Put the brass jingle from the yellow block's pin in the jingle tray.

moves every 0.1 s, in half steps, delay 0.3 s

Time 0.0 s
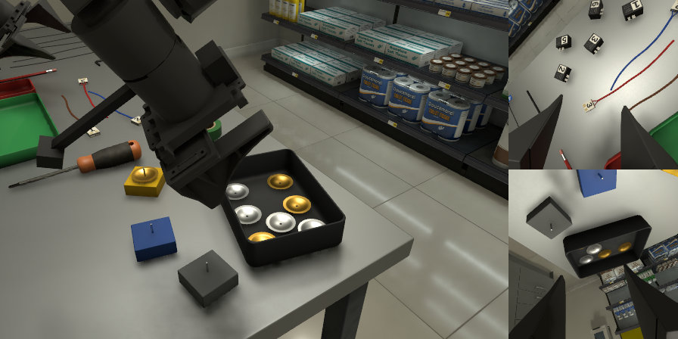C535 R486568337540587531473479594075 L398570463558578524476545414075

hold
R491500507498496500500
R477498519496492497493
R454500540492484497500
R431502563489478494492
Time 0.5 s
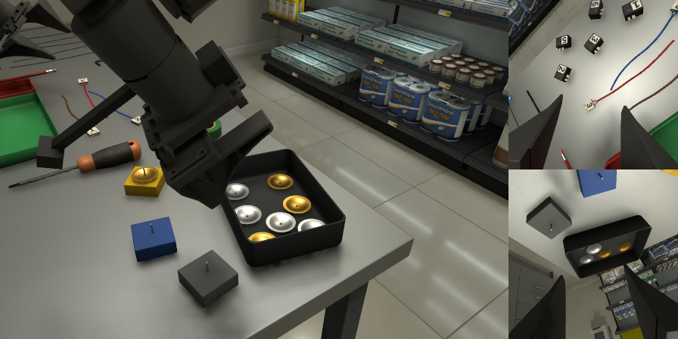C535 R486568337540587531472479594075 L398570463558578524476545414075

R411508577485474492500
R400516579483474494493
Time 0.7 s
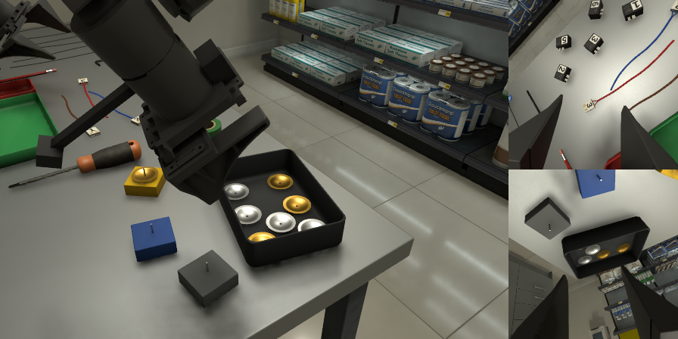C535 R485568339539587531470480593068 L398570463558578524476545414075

R401526577479478493500
R409536576477480491500
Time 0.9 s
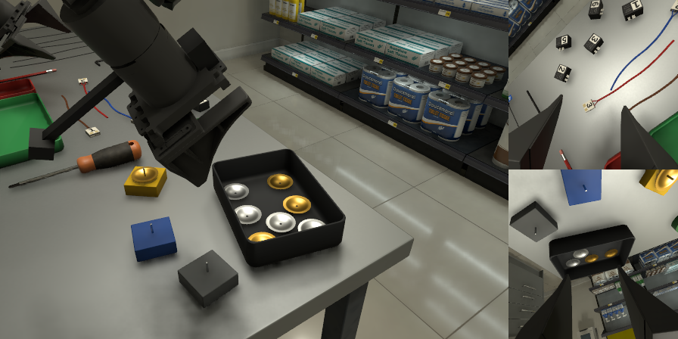C535 R480567345538586534461482590060 L398570463558578524476545414075

R419550576477482491500
R433560574479482489500
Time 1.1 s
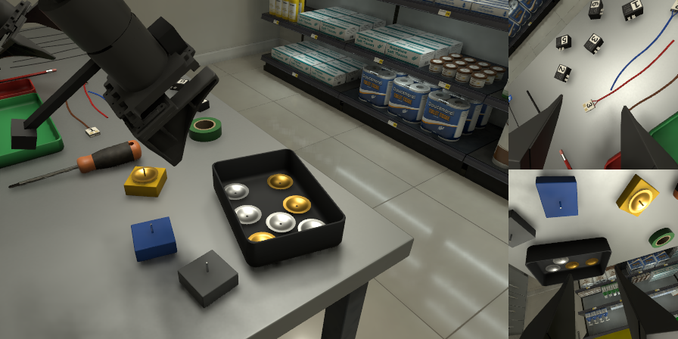C535 R472567353536586536450485586053 L398570463558578524476545414075

R458556567487488488500
R484552556
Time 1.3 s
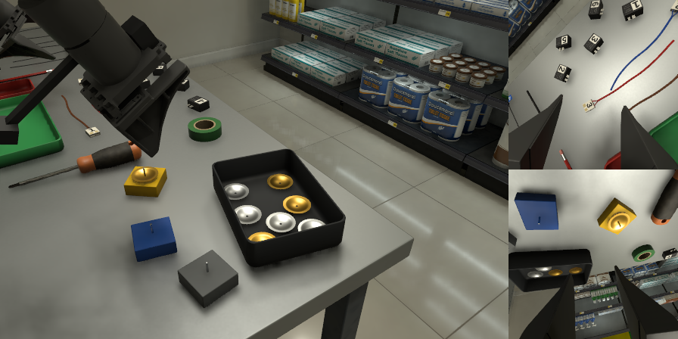C535 R463570359534588534443491581053 L398570463558578524476545414075

R504538541501502490500
R513524526
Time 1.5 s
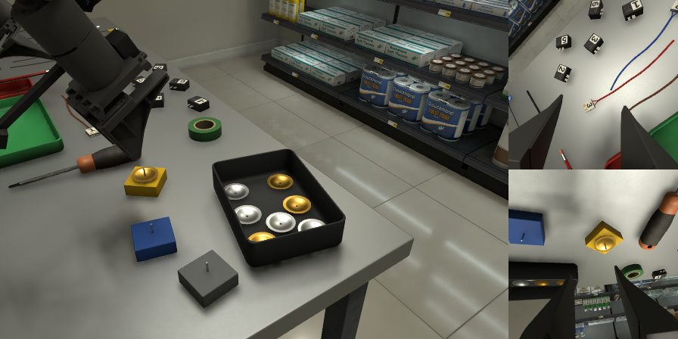C535 R457575363532590530437497578053 L398570463558578524476545414075

R510516514
hold
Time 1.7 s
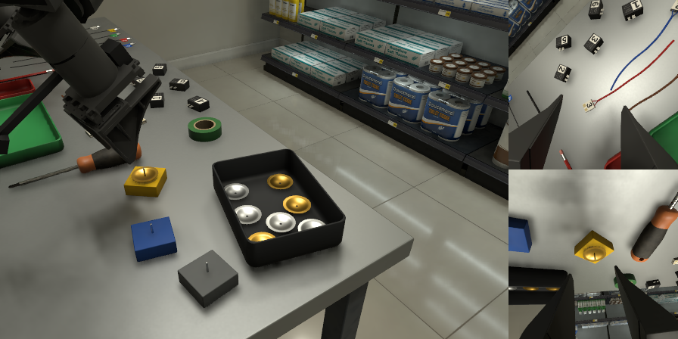C535 R455579367533590529435500576053 L398570463558578524476545414075

hold
R509510507502502500500
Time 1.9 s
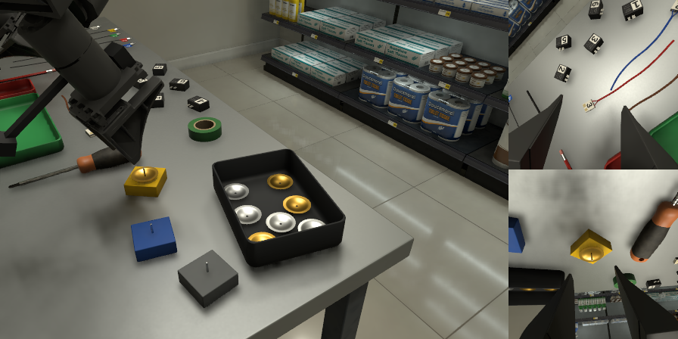C535 R455580369535589530435500576053 L398570463558578524476545414075

R516512514502500502500
R524522517501500504500
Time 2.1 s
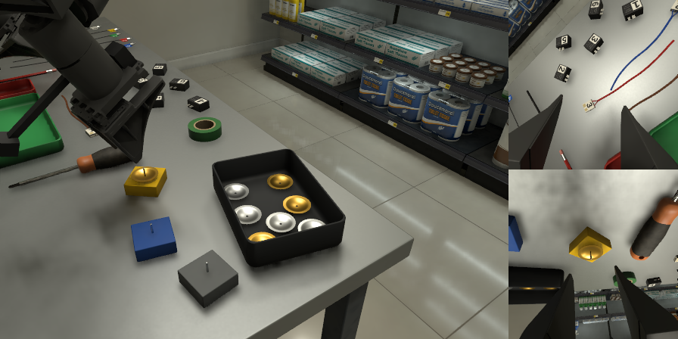C535 R456580370536588530436500576053 L398570463558578524476545414075

R528536518499500506500
R526544518
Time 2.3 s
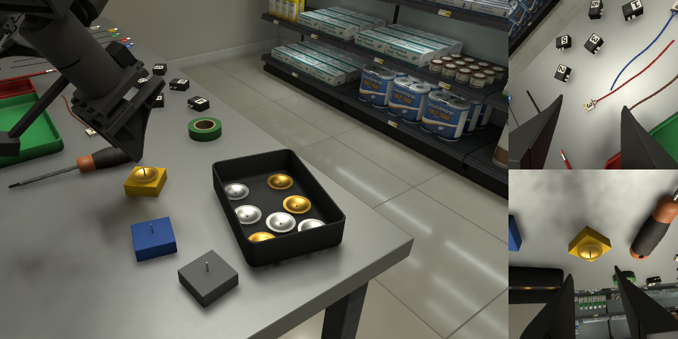C535 R456580370536588531436499577053 L398570463558578524476545414075

R520546517501498504500
R510544514502496502500
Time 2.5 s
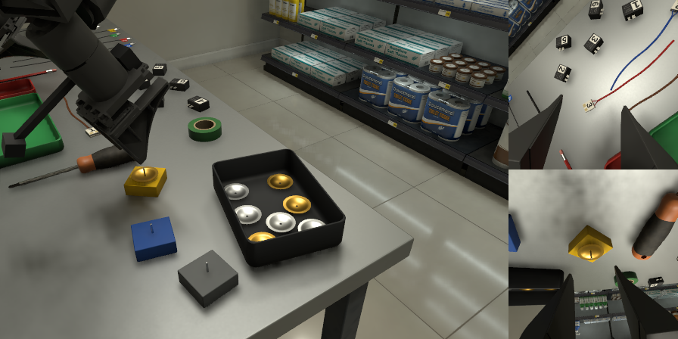C535 R458582370535589530437499577053 L398570463558578524476545414075

R505540509
R501532506
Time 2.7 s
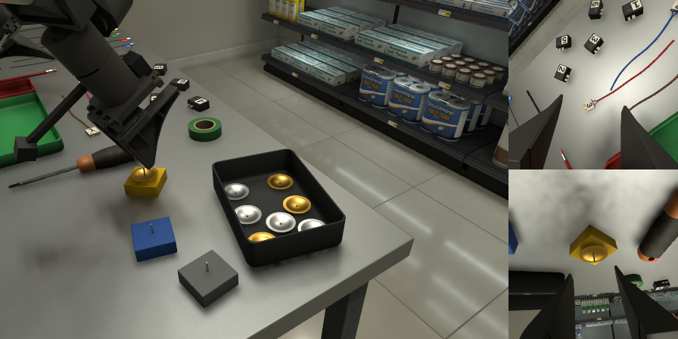C535 R460584371534589529437499578053 L398570463558578524476545414075

hold
hold
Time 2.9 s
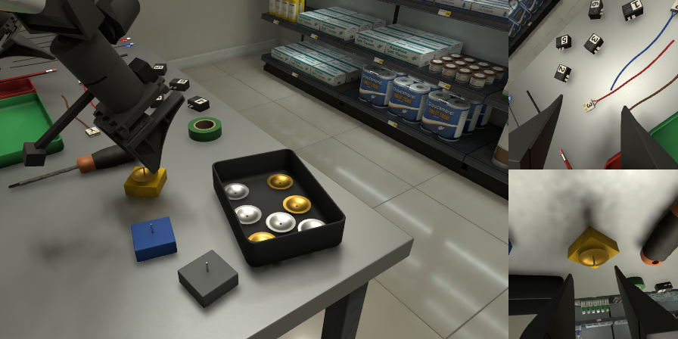C535 R460587372534589529437499578053 L398570463558578524476545414075

hold
R500512502
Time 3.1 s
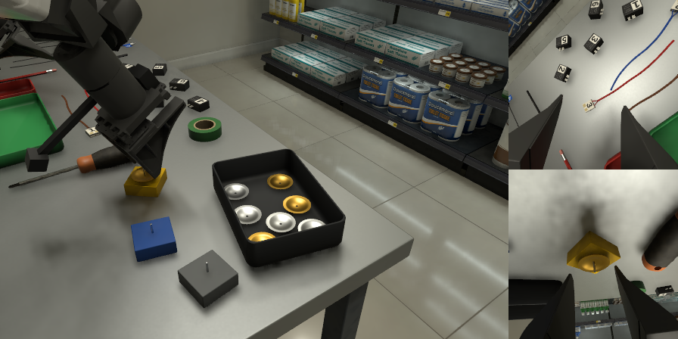C535 R460589372534590529437499577053 L398570463558578524476545414075

R496520501
R492526501498498502497
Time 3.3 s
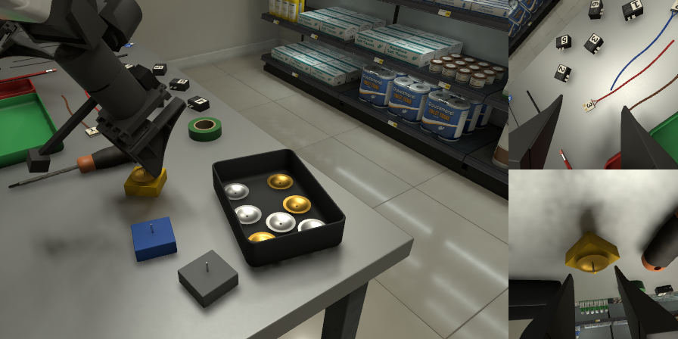C535 R461589373534589530437498577053 L398570463558578524476545414075

R489532494492498503500
R488532486487500504500
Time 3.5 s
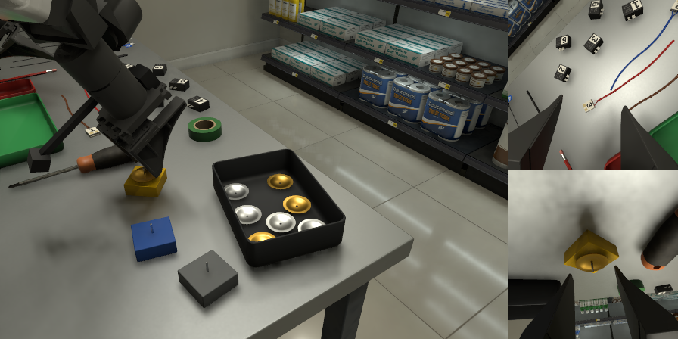C535 R461589373534589530437498577053 L398570463558578524476545414075

R490526486487500504500
hold
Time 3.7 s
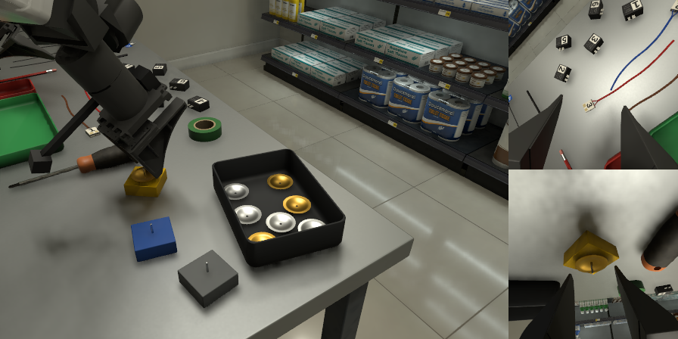C535 R460590373534589530436498577050 L398570463558578524476545414075

R491520489491500505486
hold
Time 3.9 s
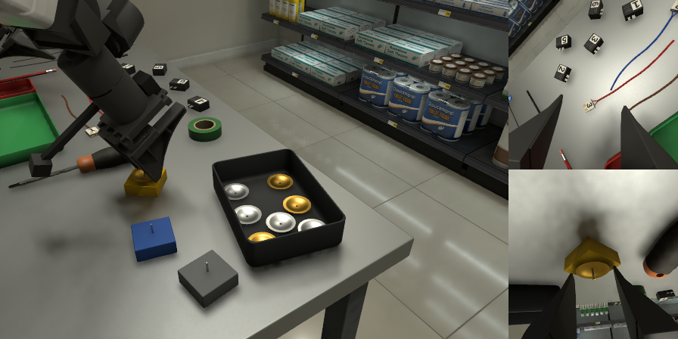C535 R460591373534590529436499577049 L398570463558578524476545414075

hold
hold
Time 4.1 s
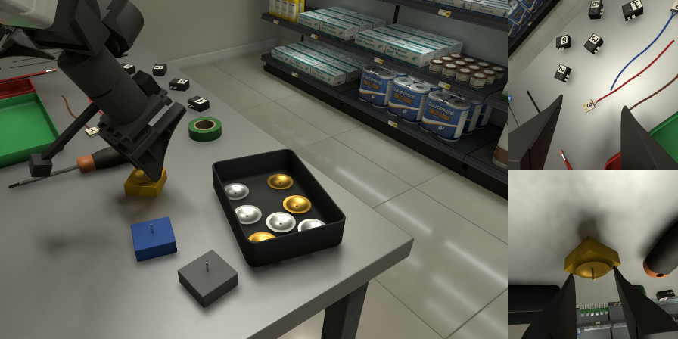C535 R460591373533590529436499577040 L398570463558578524476545414075

R493498495496500501497
R494478503498500500500
R495460503500500500500
R500442502
R513428496
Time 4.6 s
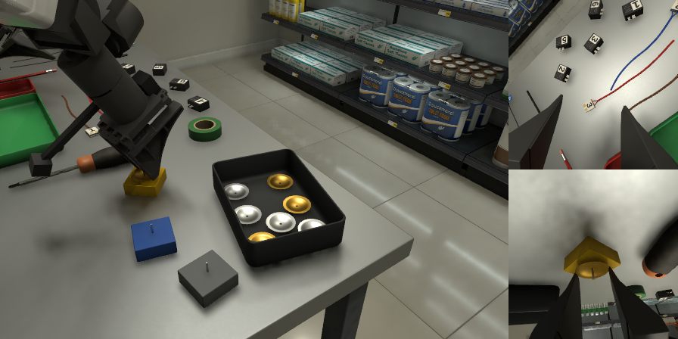C535 R460591373533590529436499577038 L398570463558578524476545414075

R530420488502502500500
R560428478499506504500
